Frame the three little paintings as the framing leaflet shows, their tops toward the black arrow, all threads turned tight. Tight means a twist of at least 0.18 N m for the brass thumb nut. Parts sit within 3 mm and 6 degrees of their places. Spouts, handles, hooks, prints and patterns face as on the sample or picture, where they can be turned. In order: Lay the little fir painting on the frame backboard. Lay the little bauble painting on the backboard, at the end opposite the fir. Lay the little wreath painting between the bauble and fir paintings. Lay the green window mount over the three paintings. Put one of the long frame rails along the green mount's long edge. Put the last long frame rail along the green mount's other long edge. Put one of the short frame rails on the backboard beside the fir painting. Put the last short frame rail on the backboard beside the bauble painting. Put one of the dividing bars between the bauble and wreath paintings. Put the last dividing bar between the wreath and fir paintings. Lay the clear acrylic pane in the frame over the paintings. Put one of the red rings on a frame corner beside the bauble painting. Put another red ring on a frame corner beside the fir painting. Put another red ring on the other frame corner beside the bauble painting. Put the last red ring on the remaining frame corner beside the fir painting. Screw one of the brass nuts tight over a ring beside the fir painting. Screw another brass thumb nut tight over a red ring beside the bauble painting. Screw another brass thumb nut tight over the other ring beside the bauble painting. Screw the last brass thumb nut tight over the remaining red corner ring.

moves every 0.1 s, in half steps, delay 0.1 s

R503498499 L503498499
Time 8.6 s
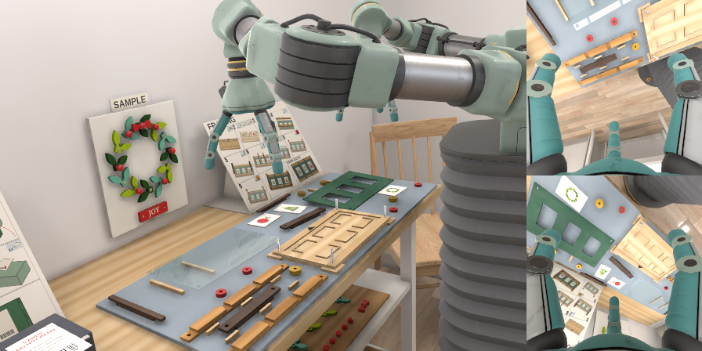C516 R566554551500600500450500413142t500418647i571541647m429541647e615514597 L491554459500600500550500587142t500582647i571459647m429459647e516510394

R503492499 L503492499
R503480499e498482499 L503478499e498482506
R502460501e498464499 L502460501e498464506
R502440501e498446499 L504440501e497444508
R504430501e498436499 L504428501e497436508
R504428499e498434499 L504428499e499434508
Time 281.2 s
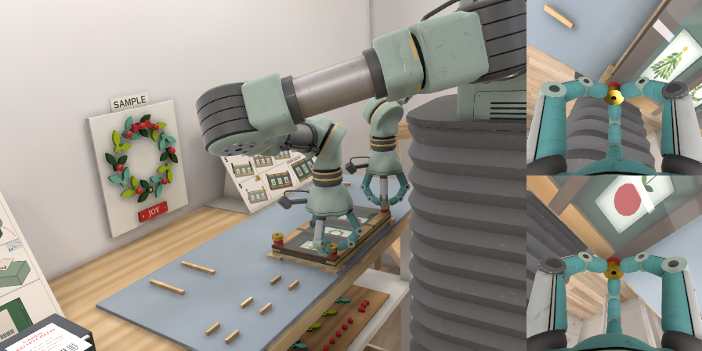C516 R568610527500600500536500593020t500481632i516508632m484509632e610533581 L526610472501600499463501593020t500518632i516491632m484492632e487528419

R503496499500642500500 L501496498500642500500
R501496498500642500500 L501496498500642500500
R501496498500642500500 L501496498500642500500
R501496498500642500500 L501496498501644498500e503442541
R501496498500642500500e517540487 L501496498501644498500e503454535
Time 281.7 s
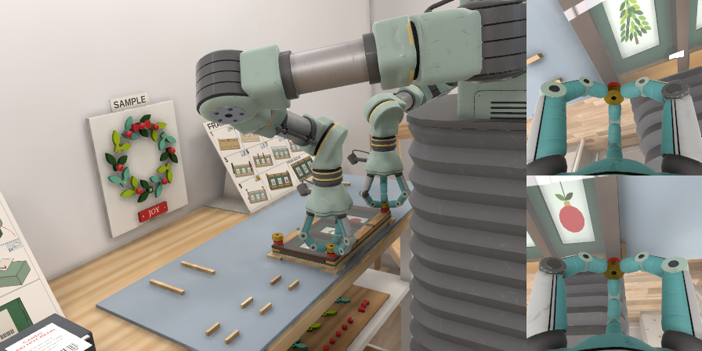C516 R568610527500600499598500521020t500481632i516508632m484509632e615543579 L526610472500600499557501582020t500518632i515491632m484492632e486517426

R501496498500642500500e509522493 L501496498501644498500e502474520
R501496498500642500500e503508497 L501496498501642498500i493505496m509501496e501490509
R501496498500644500500e500500500 L501496498501642498500e502494507
R501496498500644500500e500500500 L503496499500642500500e501496504
R501496498500644500500e500502500 L502496501500644500500e501498504
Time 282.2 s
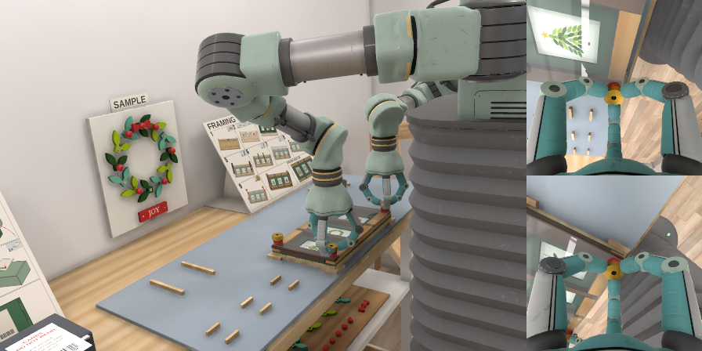C516 R568610527500600499571500430020t500481632i516508632m484509632e617548577 L526610472500600499600499496020t500518632i516492632m484491632e487511430

R501496498500642500500e497498501 L502496501501644498500e500500500
R501496498500642500500e498500499 L502496501501644498500e499502497
R501496498500642500500e497498501 L502496501501642498500e500498500
R501496498500632500500e497498501 L502496501502630501500e501498503
R501496498500610500500 L503498499500610500500
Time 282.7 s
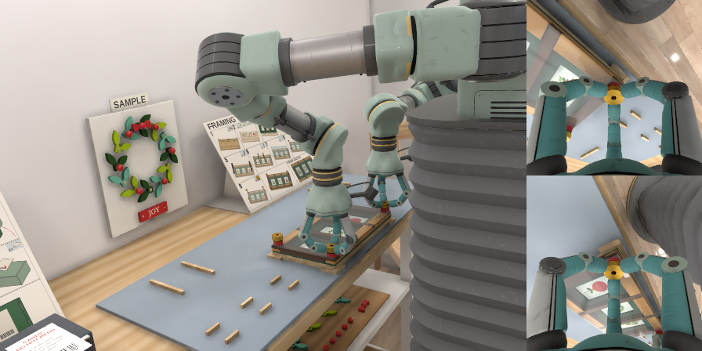C516 R568610527500600500481500402020t500481632i516508632m484509632e617548577 L526610472500600499552499414020t500518632i516492632m484491632e487511430

R502496501500562500500t500503498i496499498m504497497 L502496501500564500500t500498498i496503498m504501498
R502496501499502502500t500501500i499500500m501500500e496486505 L502496501500502500500t500499500i499500500m500501500
R503496499499442502500t500498500i501501500m499501500e490470511 L503496499500442500500t500501500i501499500m499499500
R503496499500398500500t500497500i502501500m497501500 L503498499500398500500t500502500i502498500m498498500
R501496498500372500500i502501499 L503498499500372500500t500502499i502498499m498498499
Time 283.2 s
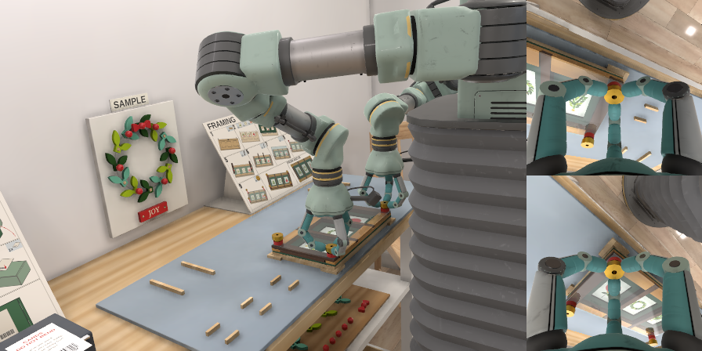C516 R568610527499600500463499407023t500480633i517509633m483509633e617547578 L526610472500600499535499406023t500520633i517491633m483490633e487511431

R503498499503362499500 L503498499499362502500
R503498499502360501500 L501498498499358502500t500501500
R503498499502358501500 L501498498499358502500i501499500m499500500
R503498499500358500500i501500500m499501500 L501498496499358502500t500501501m499500501
R501498498500358500500i501501501 L501498498499358502500
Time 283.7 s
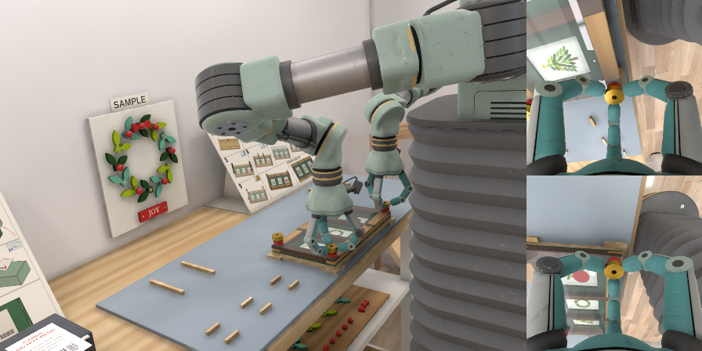C516 R568610527499600500554500416027t500478632i519510632m481510632e612537580 L526610472500600499597499474028t500521632i519489632m481489632e486521423

R501498498500358500500e467442503 L501498496499358502500
R503498499502358501500 L503498499501358503500
R503498499502358501500 L503498499501358503500i500500501
R503498499502358501500 L503498499500358500500
R503498499500358500500 L503498499500358500500
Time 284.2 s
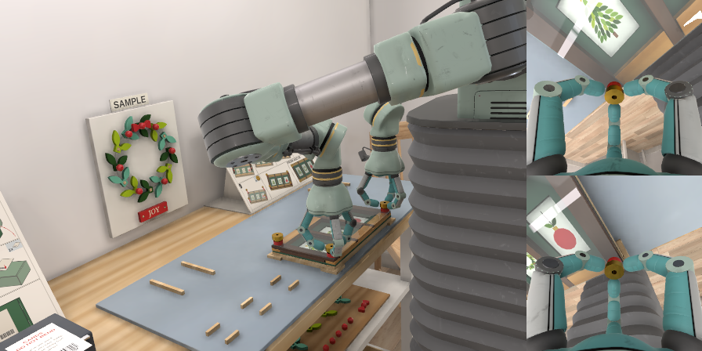C516 R568610527499600500600501499028t500478632i519511633m480511633e606526581 L526610472500600499575500566029t500522633i520489632m481489633e488532417

R502498501500358500500 L501498498500358500500
R502498501502358501500e462442489 L501498498499358502500
R501496498502358501500 L501498498499358502500
R501496498502358501500 L503498499499358502500
R503496499501358498500e473468486 L503498499499358502500
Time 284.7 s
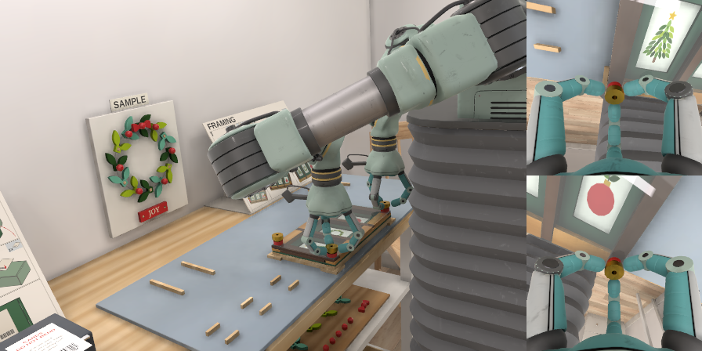C516 R568610527499600500556501583028t500478632i519511633m480511633e599515579 L526610472501600499485501599029t500522633i520489633m481489633e491542412

R503498499500358500500e486482493 L503498499499358502500e511526493
R504498501500360500500e498498499 L503498499499358502500e505512498
R502498501502358501500e498500499 L502496501499360502500e499496502
R503498499502358501500e498502499 L502496501499358502500e502502501
R503500499502358501500e500504500 L502498501499358502500e501502503
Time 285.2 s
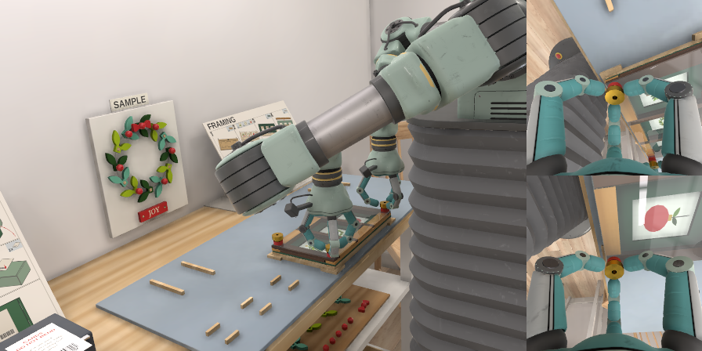C516 R568610528500600500462500592028t500478632i519511633m480511633e596510578 L526610472501600500410501543029t500522633i520489633m481489633e494548410

R501498498500358500500e498500499 L502498501499358502500e501502504
R503498499500358500500e500502500 L503498499499358502500e499500502
R503498499500358500500e498498499 L503498499500358500500e499498502
R503498499502358501500e498498499 L503498499500358500500
R503498499502358501500 L503498499500358500500
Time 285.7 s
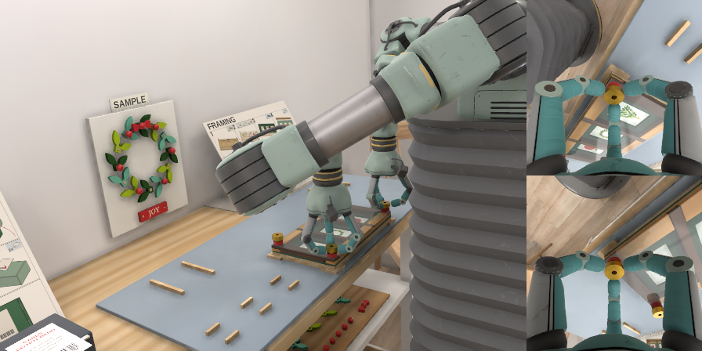C516 R568610527500600500402500519028t500478632i519511633m480511633e595510578 L526610472500600500415500448029t500522633i520489633m481489633e494548410

R501498498502368501500t500505500i496498500m504498500 L501498498499370502500t500495500i495503500m504502500
R501498498500390500500 L501498498499390502500e517532495
R501498498500422500500i495498500m504498500 L501498498499422502500t500495500i495503500m504502500
R500498500500456500500t500498500i495498500m500501500 L503498499500456500500t500501500i499500500
R503498499t500501499i497498498m504499498 Lt500499498i495502497m503503497
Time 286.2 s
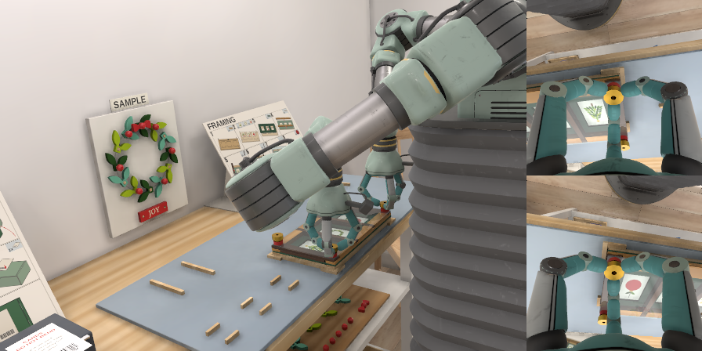C516 R568610527499600500417499444022t500481633i516509633m483509633e591505575 L526610472500600499477499403022t500518633i517491634m483490633e497554409

Rt500504497i495497496m507497496 Lt500496496i492503494m506505495
Rt500505497i495497495 Lt500493496i489505493m509506494
Rm507497496 Li490504494
R503496499500506500500t500505497i494496495m508496495 L500496500500504500500t500493496i489505493m510506493
R503496499500528500500t500508496i489493493m512494492 L500496500500528500500t500489493i483508488m516510488
R503496499500560500500t500509495i488492491m513493491 L500496500500560500500t500488492i481509486m518511486
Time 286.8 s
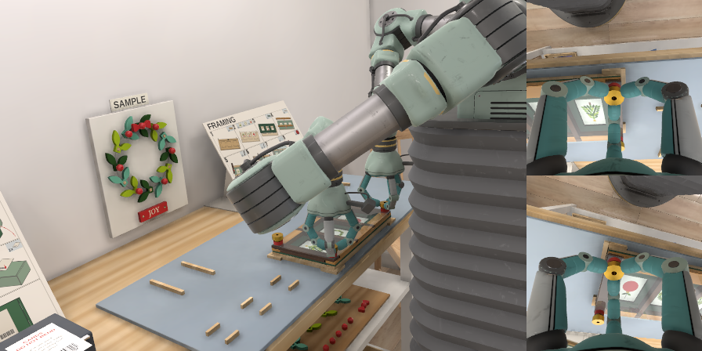C516 R568610527499600500420499440021t500482632i515509632m483509632e590504575 L526610472500600499481499402020t500518632i515492632m484491632e497554408

R503496499500594500500 L500496500502596501500
R503496499500620500500 L502494501502620501500i482508487
R503496499500634500500 L502494501503634499500m517510487
R503496499499640502500 L502494501501640498500
R503496499499642502500 L502496501501642498500t500490494i485507489m515509489
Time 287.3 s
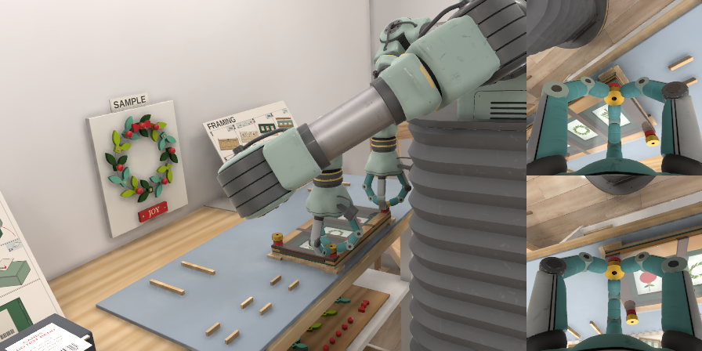C516 R568610527500600500400500497020t500482632i516508632m485509632e596512578 L526610472500600499428499431019t500518632i515493632m484491632e494548410

R503496499499642502500 L504496501501642498500t500489493i484507488m516509488
R503496499498642499500t500510494i485492490m514492490 L504496501501642498500t500490494i485506489m515509489
R501496498498642499500t500511493i484491488m515491488 L504496499501642498500t500489493i484507488m516509488e481444525
R501496498500642500500t500513492i482490486m517490487 L504496499501644498500i483507488m517510487
R501496498499642502500 L504496499501644498500
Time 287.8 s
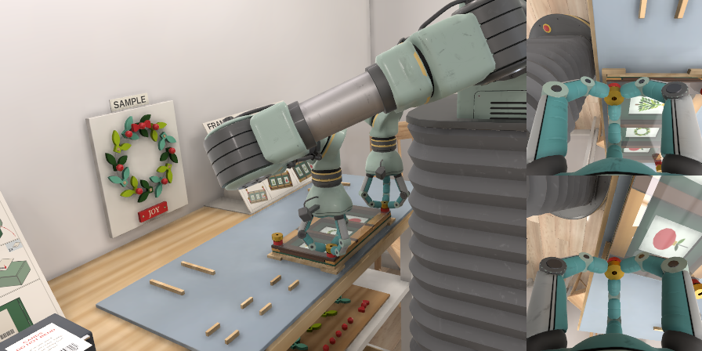C516 R568610527500600500443501582020t500482632i516508632m485509632e604523581 L526610472500600500402500522019t500518632i515493632m484491632e490538413

R501496498499642502500 L504496499501644498500
R501496498499642502500 L503494499501642498500
R501496498500642500500 L503494499501642498500
R501496498500642500500 L503494499500642500500e492442535
R501498498500642500500 L503496499500642500500
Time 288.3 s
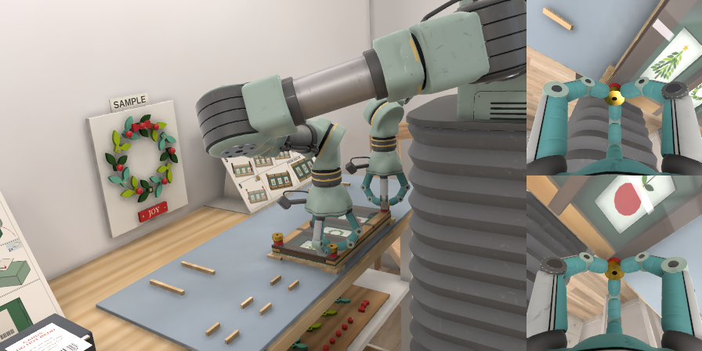C516 R568610527500600499537501593020t500482632i516508632m485509632e611534581 L526610472501600499465501594018t500517632i514493632m484492632e487527419

R501498498500642500500t500511492i483490486m516489487 L503496499500642500500
R503498499500642500500 L505496498501642498500t500491495i486506491m515507490
R503496499500642500500 L503494497501642498500t500490494i486507490m516508489e501440540
R503496499500642500500t500508495i487493491m511492492e520544486 L503494497501642498500t500491495i487508491m516506490
R501496498500644500500m510492493e512526491 L501494496501644498500t500490494i487510490m517505489e503454533
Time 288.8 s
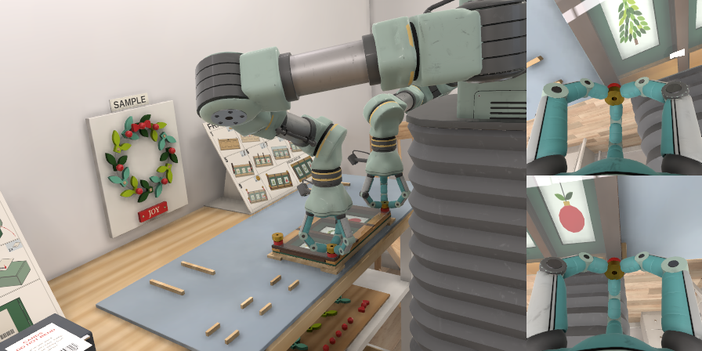C516 R568610527500600499598500521020t500482632i516508632m485509632e616545579 L526610472501600499559500581019t500517632i513490632m483494632e486517426

R503498499500644500500m511492492e504512495 L501496496500644500500t500493496i492509493m514500492e503478516
R503498499500644500500t500511493i484493489m512490490e500502500 L501496496500644500500t500492495i491511492m515500491e501494504
R501498496498642499500t500512492i482494487m513488488e501504498 L501496496500642500500i490512491m517500490e500500500
R501496498498638499500i481496487m513486487e501504498 L503494499501638498500t500491494i488514489m518501489e501496503
R501496498500614500500t500512492i480497487m513485487e500500500 L503494499501614498500i489516489m518500489e499496502
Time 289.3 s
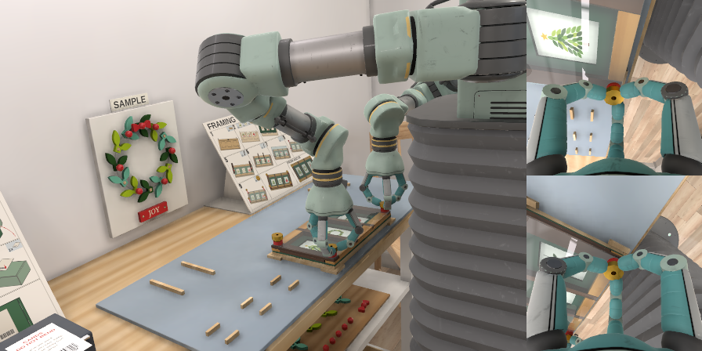C516 R568610527500600500571500430020t500482632i518504632m486512632e617548577 L526610472500600499600500495019t500517631i512487632m483496632e487511431

R503496499500586500500i479499487m512484487e497496501 L503494499501586498500i490517489m519498489e500498500
R503498499500494500500i479500487m511482487e498500499 L503498499500494500500i491519489e500500500
hold
Ri478501487m511481487 Li492520489m520496489
hold
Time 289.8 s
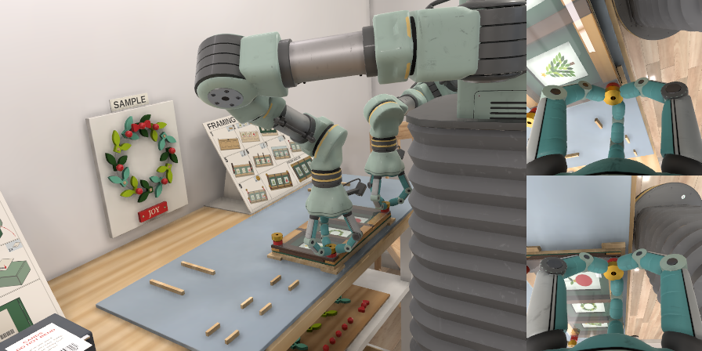C516 R568610527500600499539499408020t500482632i517504632m486512632e618548577 L526611472501600499591499458019t500517631i512487632m483497631e487511430

R499496497 Li490519489m519496490
Ri480500488m512482487
R499496497500510500500 L504496501500508500500i490520488m519496489
R499496497500522500500i480501488m512481487 L504496501500516500500
R499496497500524500500e496500499 L504496501500516500500i491520488m519495489
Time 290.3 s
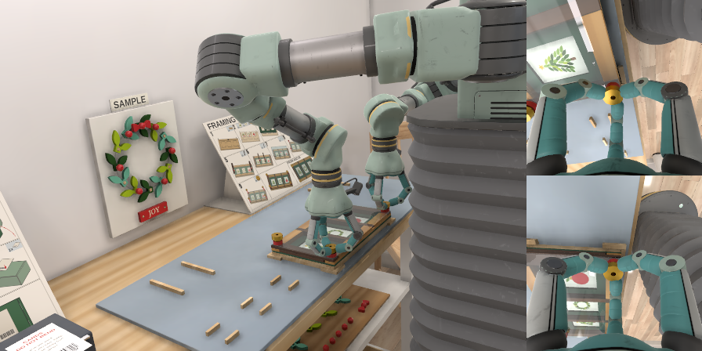C516 R568610527500600499544499410020t500482632i516504632m485512632e618548577 L526611472501600499593499463018t500517631i514488632m484496631e487511430

Rt500511493i480503488m511481487
hold
hold
Ri479504488m510480487 Li491521487m520495489
hold
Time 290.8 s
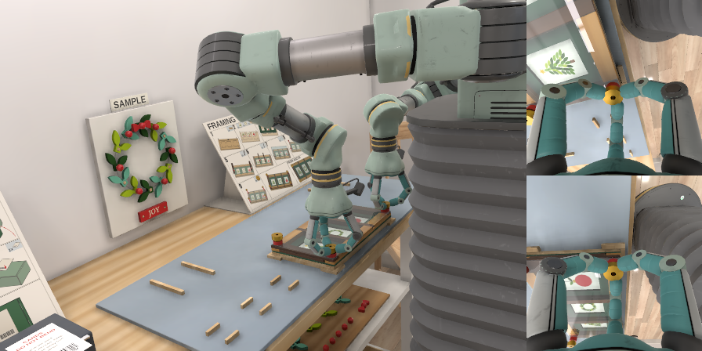C516 R568610527501600499535499406020t500482632i516504632m485512632e618548577 L526611472501600499591499458019t500517631i514488632m484496631e487511431

Rt500507496i487501493m509489492 Lt500495497i492512493m512499494
Rt500501499i498500499m501498499 Lt500499499i498503499m502500499
Rt500499500i501500500m499501500 Lt500501500i501500500m499499500
Rt500497500i502501500m497501500 L504496499t500503500i503499500m498498500
Rt500496500i503502500m496502500 Lt500504500i504499500m498497500
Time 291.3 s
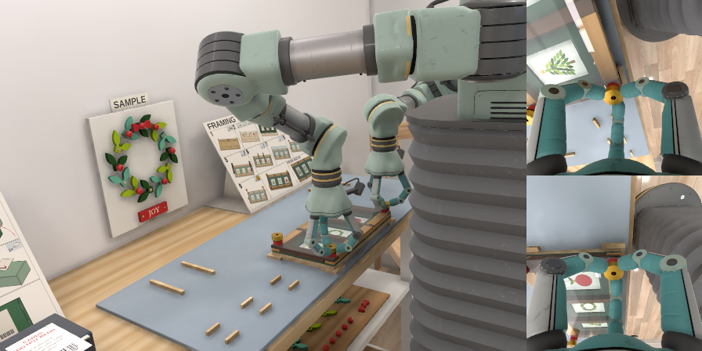C516 R568610527500600499535499406021t500482632i517504632m485512632e618548577 L526610472501600499590499457021t500518632i514486632m482497632e487511431

Rt500494500i506505500m494502500 Lt500506500i506499500m496494500
Rt500495500i505507500m495501500 Lt500506500i507500500m495493500
Ri503506500 Lt500504501i505501500m497492500
Ri501504500m498499500 Lm499496500
Ri500502500
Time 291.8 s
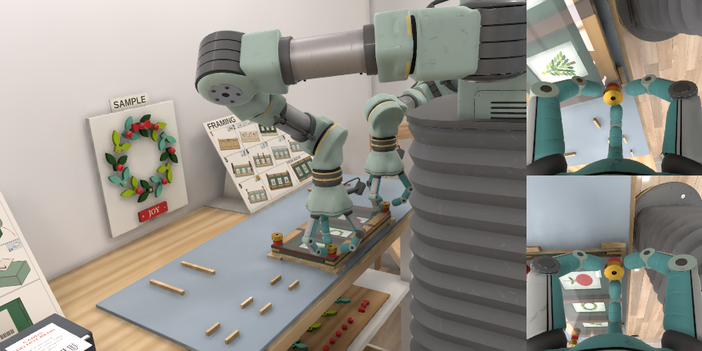C516 R568610527500600499534499406035t500475632i523510632m478514632e617548577 L526610472501600499590499457035t500525632i522486632m477489632e487510431

R503494499 L501494498
R503484499 L503484499
R502468501t500495500i504503500m496503500 L501468498t500505500i505498500m496497500
R503450503 L498450495
R505438515m496502500 L487436489
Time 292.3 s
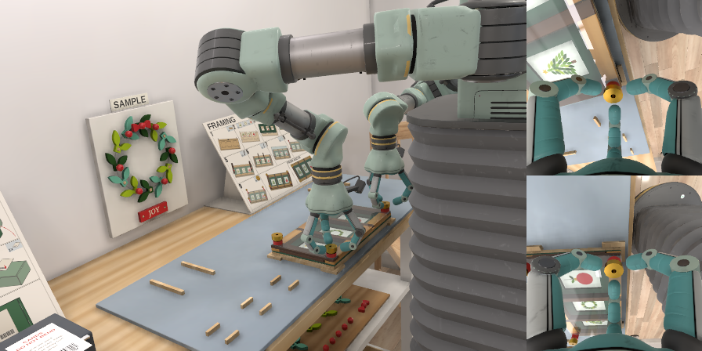C516 R568609527500600499534499406038t500473632i524513632m477513633e617547578 L526609472501600499590499457038t500527633i523486632m476487632e487509431

R514430539 L466428477e491454435
R518426564 L444426466e491456410
R523426578500502500500 L431426455
R524430576 L431432455e499460400
R521442567 L443442463500502500500e501472413
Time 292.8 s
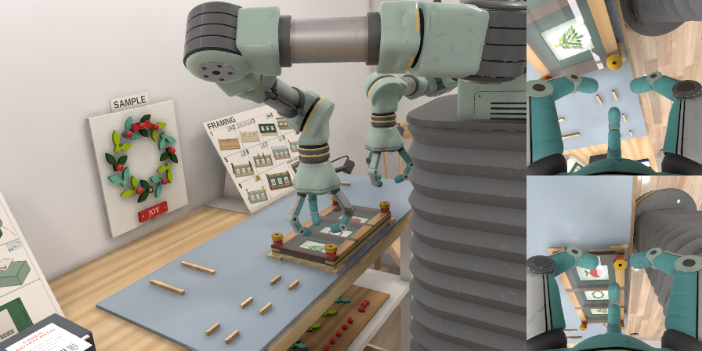C516 R570595536500600499534499406046t500469632i527515633m473515633e622538583 L519595467501600499590499457046t500531633i527484632m473485632e485500418

R514456550 L459458473e502486435
R509476529 L476474483
hold
hold
hold
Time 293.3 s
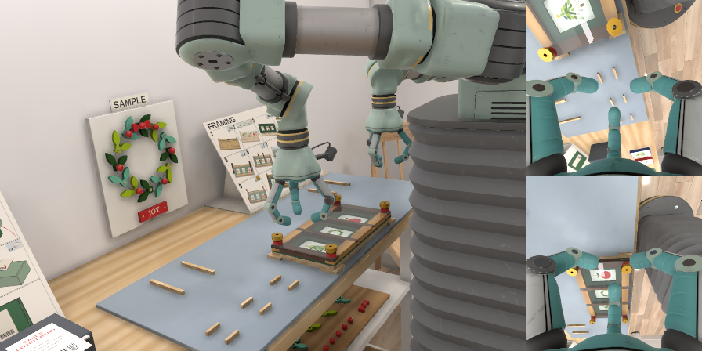C516 R573588545500600499534499406046t500469632i527515633m473515633e630531586 L510587462501600499590499456046t500531633i527484632m473484632e486496405

hold
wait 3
R501498498 L501500498
hold
hold
R501498498 L501498498
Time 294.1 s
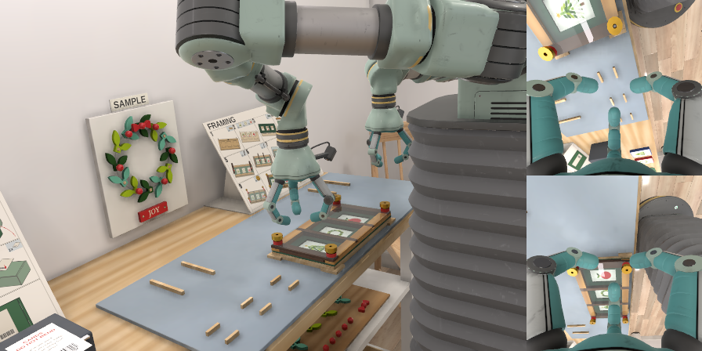C516 R573588546500600499533499406046t500469632i527515633m473515633e630531586 L510587462501600499590499456046t500531633i527484632m473484632e486496405

hold
hold
hold
hold
hold
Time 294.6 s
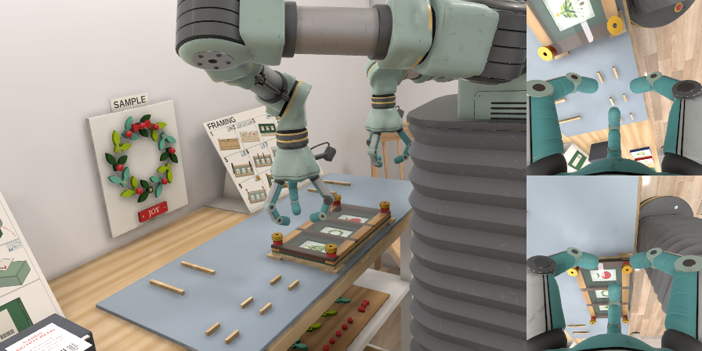C516 R573588545500600499533499406046t500469632i527515633m473515633e630531586 L510587462501600499590499456046t500531633i527484632m473484632e486496405

hold
hold
hold
hold
hold
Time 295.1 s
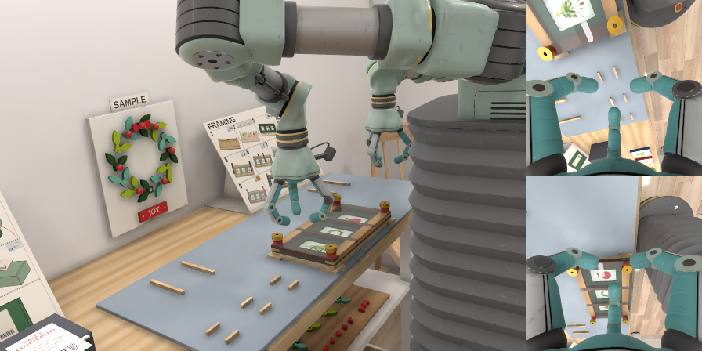C516 R573588545500600499533499406046t500469632i527515633m473515633e630531586 L510587462501600499590499456046t500531633i527484632m473484632e486496405

done
